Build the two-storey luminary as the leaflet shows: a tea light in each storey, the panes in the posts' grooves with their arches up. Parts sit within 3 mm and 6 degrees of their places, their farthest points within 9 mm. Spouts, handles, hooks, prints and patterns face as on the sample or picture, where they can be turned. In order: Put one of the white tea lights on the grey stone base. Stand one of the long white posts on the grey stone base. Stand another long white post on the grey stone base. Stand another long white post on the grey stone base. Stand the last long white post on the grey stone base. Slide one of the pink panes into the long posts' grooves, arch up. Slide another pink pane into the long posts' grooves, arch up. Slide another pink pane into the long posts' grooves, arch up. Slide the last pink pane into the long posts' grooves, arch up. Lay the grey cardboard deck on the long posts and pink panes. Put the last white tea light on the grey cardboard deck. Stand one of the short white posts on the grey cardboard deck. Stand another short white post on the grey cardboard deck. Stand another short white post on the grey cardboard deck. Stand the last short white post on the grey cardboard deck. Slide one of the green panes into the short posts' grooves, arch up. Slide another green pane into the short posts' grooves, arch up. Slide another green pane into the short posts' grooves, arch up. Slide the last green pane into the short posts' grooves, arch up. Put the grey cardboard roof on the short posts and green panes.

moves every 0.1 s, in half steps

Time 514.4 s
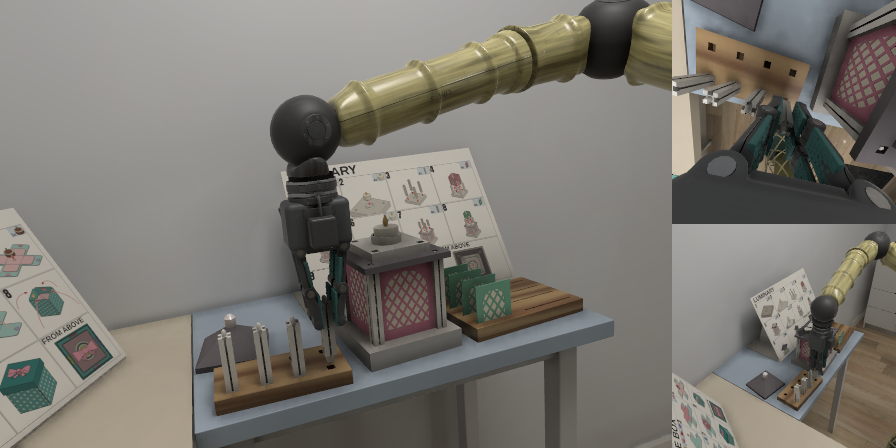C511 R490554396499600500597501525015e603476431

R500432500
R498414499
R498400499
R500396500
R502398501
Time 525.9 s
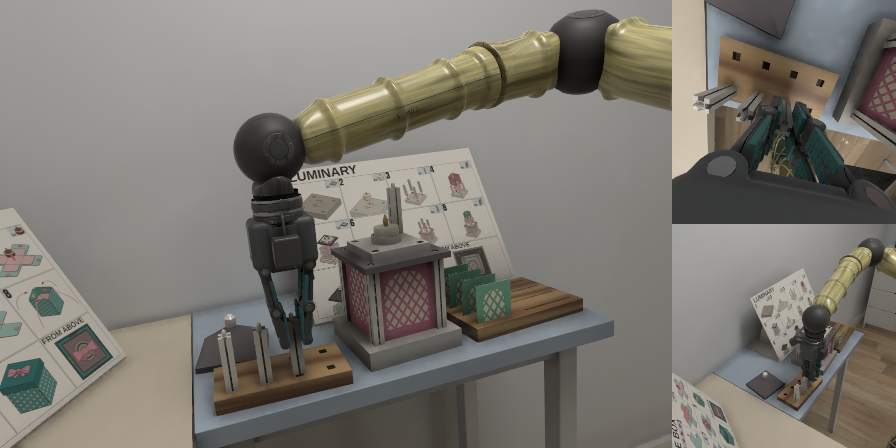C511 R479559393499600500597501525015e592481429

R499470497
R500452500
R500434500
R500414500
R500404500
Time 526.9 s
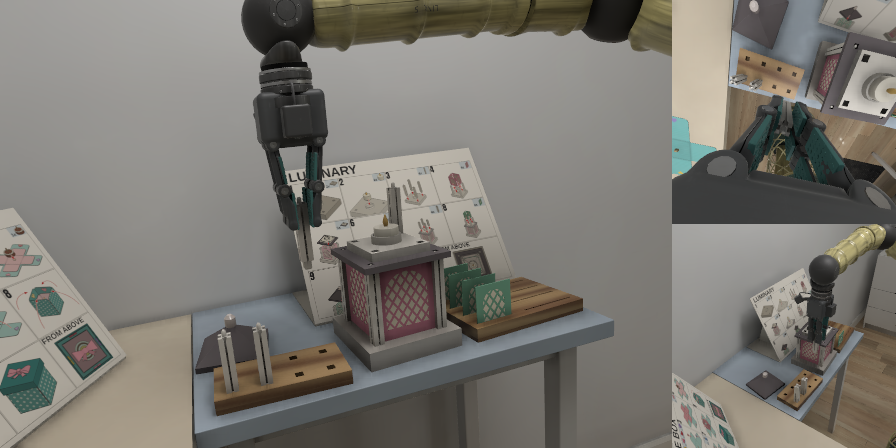C511 R488522398499600500596501527015e605464426

R590482545499494497500
R590488545499494497500
R590490545498494499500
R590490545500494500500
R588492545501494498500
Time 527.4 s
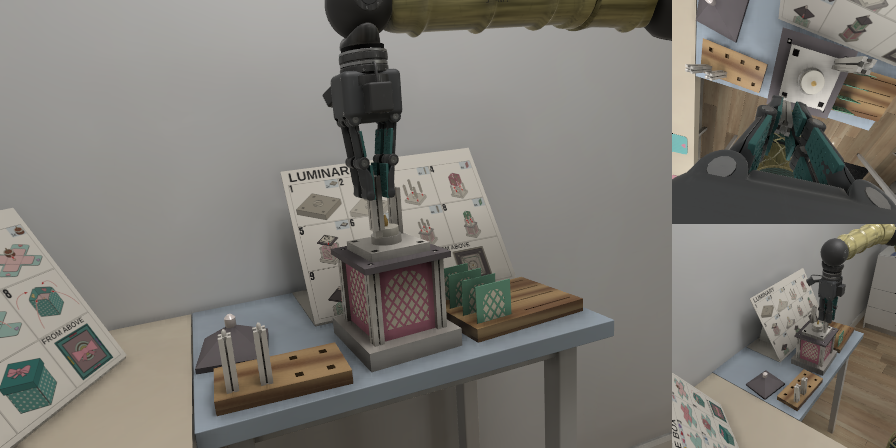C511 R513517410499600500595501532015e632466430

R573496538
R557502530499496497500
R534512518
R514518508
R502514501
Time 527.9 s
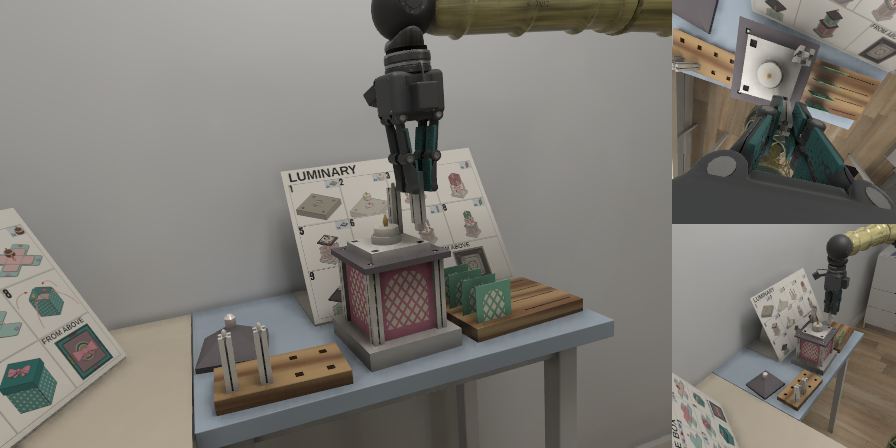C511 R527519417500600499594500535015e645469431

hold
hold
hold
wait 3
R500506500499500502500
R500514500
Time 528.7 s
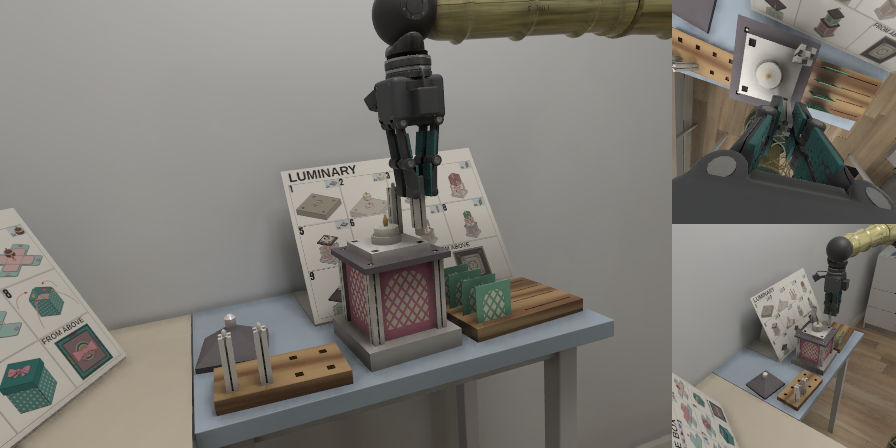C511 R527521417499600499594501535015e646470431

R500518500499500502500
R500518500
R500512500
R500508500
hold
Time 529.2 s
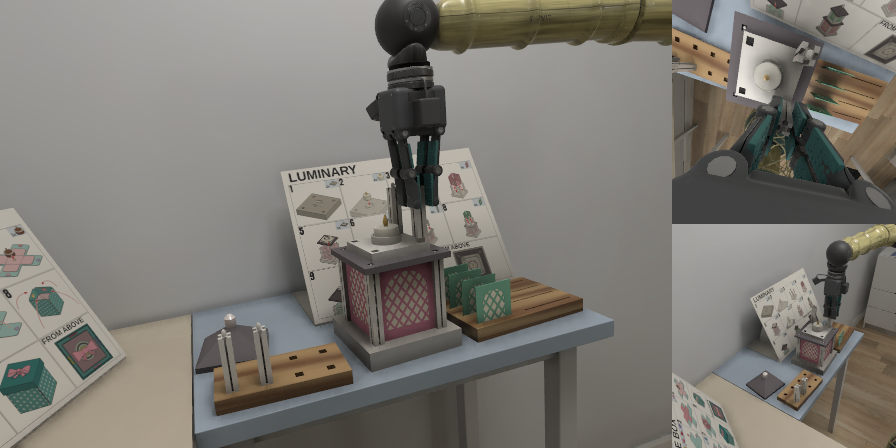C511 R527524417499600499594502535015e646471432

hold
hold
R498512499
R498518499
R500520500
R501518498
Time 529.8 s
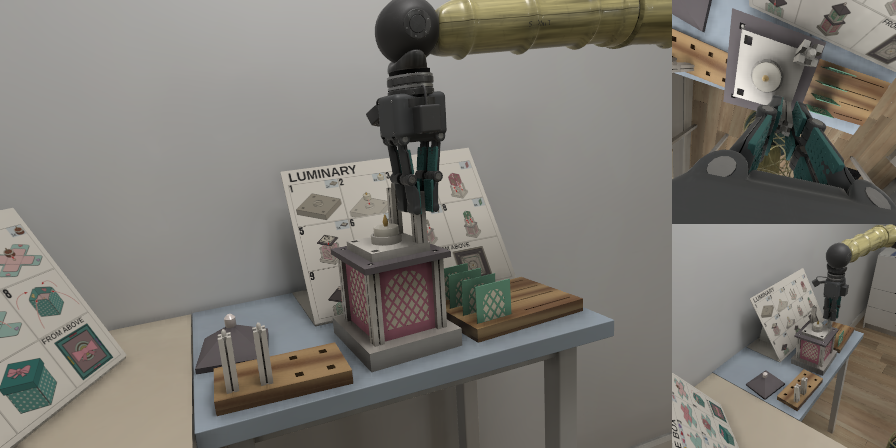C511 R527526417499600499594502535015e646472432

hold
hold
R498506499500500500500
R498502499500500500515
R500500500
hold
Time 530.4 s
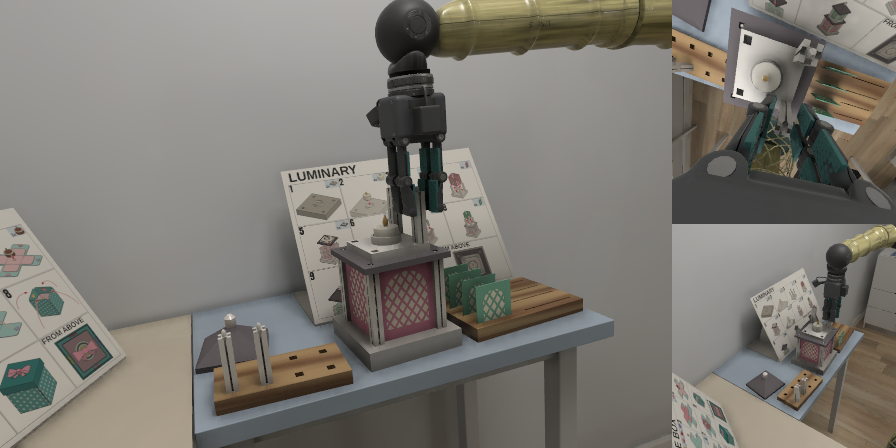C511 R527526417499600499594502535030e646472432

hold
hold
hold
R498486499
R498472499
R501462498503500499500
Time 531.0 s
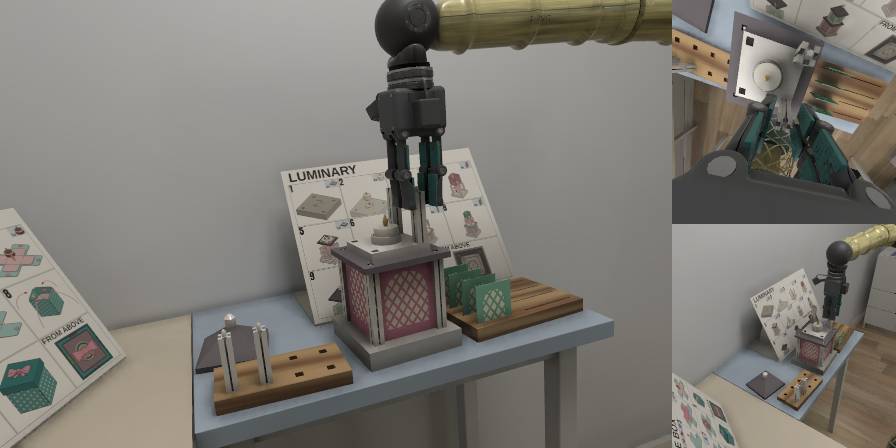C511 R527523417498600499594502535030e646471432

R501462498
R498474499501498498500
R498490499
hold
R500500500
